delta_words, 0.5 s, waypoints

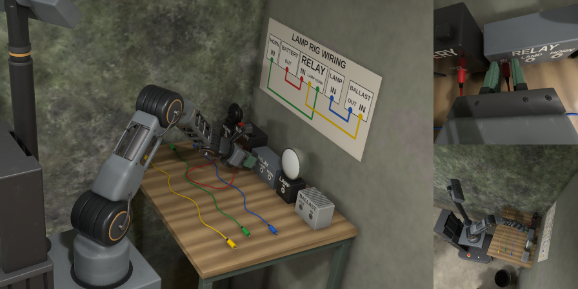R 197 902 1600, 77 50 39, 46 -1 -89, 23. Base. Camera 951, 5 47 88, 100 -10 0

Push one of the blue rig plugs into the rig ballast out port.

R left 16 up 21 near 16 tipaway 1 cw 2 open 13 B500500500
